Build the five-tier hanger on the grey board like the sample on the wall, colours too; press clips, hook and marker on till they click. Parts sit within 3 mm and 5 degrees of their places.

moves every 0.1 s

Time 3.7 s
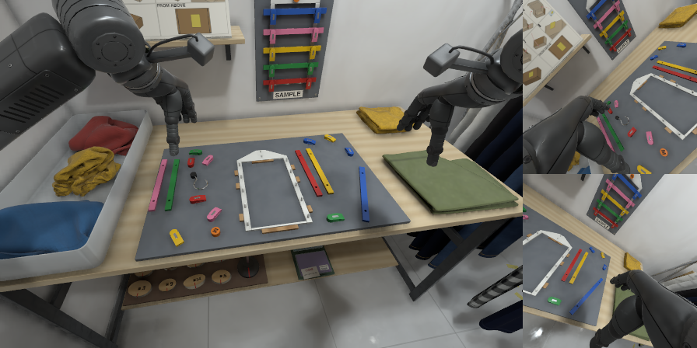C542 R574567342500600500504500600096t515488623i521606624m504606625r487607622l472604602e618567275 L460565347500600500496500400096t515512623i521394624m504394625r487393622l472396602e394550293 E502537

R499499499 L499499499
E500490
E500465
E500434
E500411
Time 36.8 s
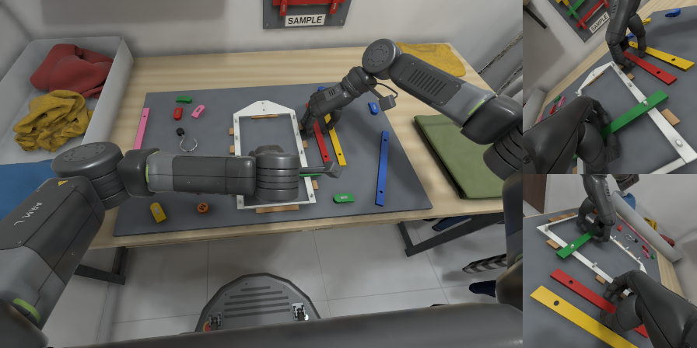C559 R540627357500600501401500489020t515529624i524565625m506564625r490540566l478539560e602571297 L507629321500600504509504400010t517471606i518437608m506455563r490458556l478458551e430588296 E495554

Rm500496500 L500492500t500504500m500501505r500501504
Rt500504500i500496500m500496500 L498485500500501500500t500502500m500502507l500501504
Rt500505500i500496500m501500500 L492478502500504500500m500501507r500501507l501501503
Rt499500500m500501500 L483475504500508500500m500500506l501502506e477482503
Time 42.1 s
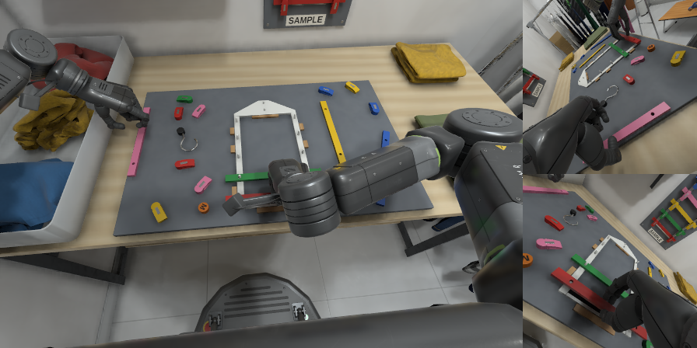C559 R509621305502600503489497599015t516531624i523561625m507560626r490541560l479540555e586577305 L416618351500600500400500492015t517474607i517431608m506456574r490460566l479461559e383567276 E495554

hold
hold
R501502499t500508498i500497499m499495497r500501499 L501505500
R501505499t500507498m499495498l500500499 L502513500500500501500
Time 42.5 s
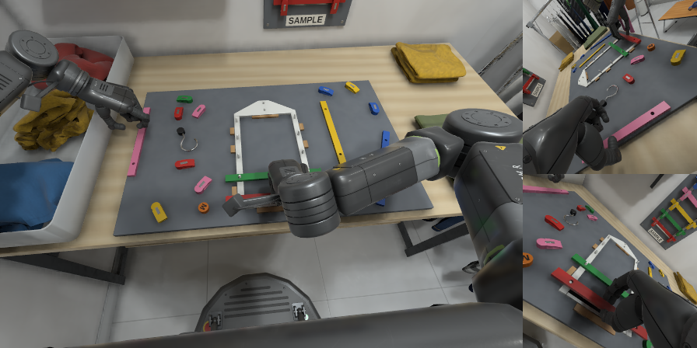C559 R509622305502600503489497599014t516531624i524561625m506560625r490541560l479540555e586577305 L416620351500600500400500492015t517474607i517431608m506456574r490460566l479461559e383568277 E495554

R501506499t500502500i500499500m500499500 L502520500
R501504499t500499500i500501500m501501501r500499501l500500501 L501523499
R501502499t500498500i500502500m501502500r500499501l500500501 L501522499
Rt500498500i500503500m500502500 L501518499t500497500i500503500
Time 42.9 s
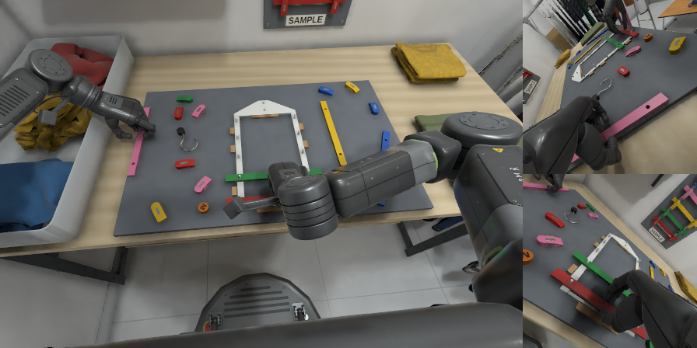C559 R509624305502600503489497599017t516530624i524562625m507561626r490541560l478540555e586578305 L416629351500600500400500492015t517474607i517432608m506456574r490460566l479461559e384572277 E495554

Rt500496500i500504500m500506500r500500501 L501511500t500495500i501505500
R501498499i500505500m500506500r500500502l500500502 L500507499i501505500
R501493499r500500504 Li501506500
R501486500500499500500r500500504 Li500505500
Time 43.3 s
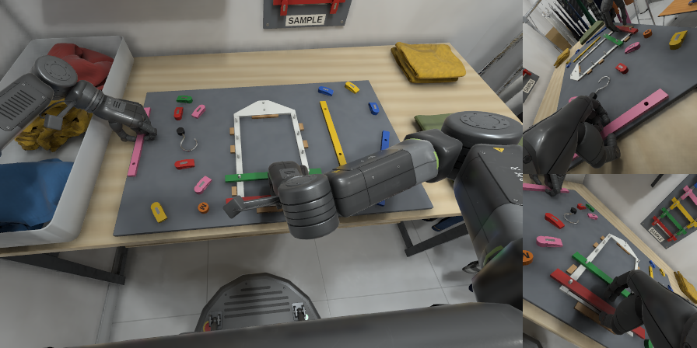C559 R509622305502600503489497599026t515526625i524567625m507568626r491540563l478540557e586578305 L416631351500600500400500492008t517470607i518437608m506456574r490460566l479461559e385573277 E495554

R504482506500496500500m499501500r500500502l500500502 Lt500499500i500505500
R510482513500492500500r500500502 Lt500498500i500505500
R519482526499485500500l501499502e548469483 Lt500500499i500502499
R528483536499477500500 L500500499t501498498i501504498m500500498r500500498l500500499
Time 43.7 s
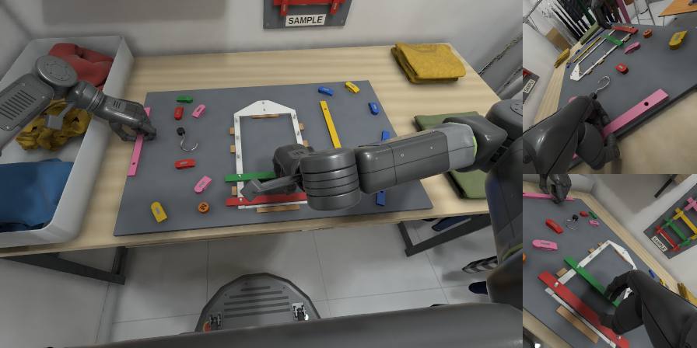C559 R513616310502600502478498598027t515526625i524567625m506568626r491540566l478540558e595570303 L416631351500600500400500492007t517469607i518439608m506456574r490460566l479461559e385573277 E495554

R536485543499471501500 L499495499t501495497i501506497m500500497r500500497l501500497e498494500
R541490543499468501500 L501487498500499500500m500500497
R542491540500467501500 L508476499500496500500t500494498i501507498m500500497r500500497
R540492534500468501500e530480465 L518471499500491500500i501507497m500500497r500500497l501499498
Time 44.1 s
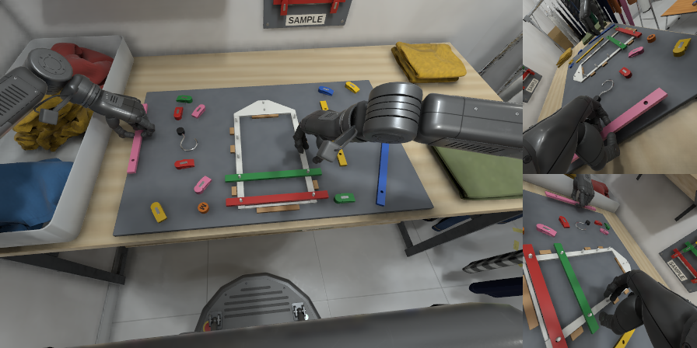C559 R528612327501600501440500580027t515526625i524567625m506568626r491540566l479539559e618559284 L417627351500600500401500490006t518468606i518439608m506456571r491460563l479461556e383571276 E495554

R537493529500471501500e519482476 L534474500500483500500m500500497l500499498
R537494525500472501500e511490484 L547480500500476500500m500500497r500500497l500500498
R536495519500472500500 L556489500500472500500m500500497l500500498
R538494516500471500500 L560494501501469500500m500500497r499500497l500499498
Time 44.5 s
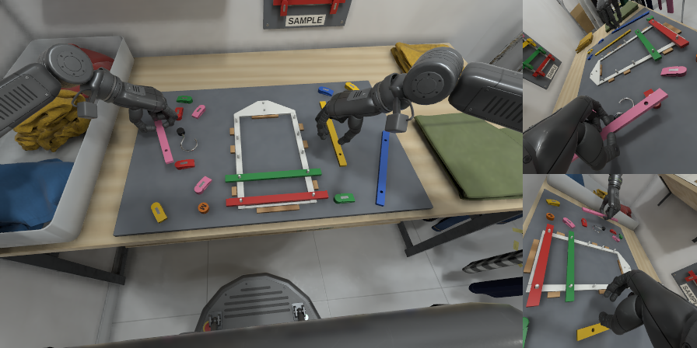C559 R545610339500600501411499546027t515526625i524567625m506568626r491540566l479539559e624555277 L437619351499600500410499456005t518468607i518440608m506456566r491460559l479460553e381568274 E495554

R539494513499469500500 L561498500500468499500
R540494509499468500500 L560498500500469499500m500500497r500499498l500499498
R536494505500470500500 L560499500500469499500e523512521
R527495501501477500500 L563499500501467499500e535524526
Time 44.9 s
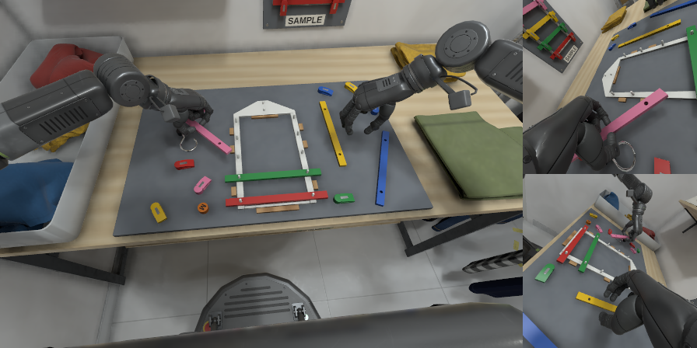C559 R560608342499600500400499507027t515526625i524567625m506568626r491540566l479539559e623556277 L461619352499600499436499423005t518468607i518440608m506456563r490459557l479459551e386568280 E495554

R517496499500485500500 L568499501501464499500m500499499r499499499l500499499
R508497499500493499500 L571498502501462500500
L570499502500463500500
L566499501500465500500r500498499e577507533
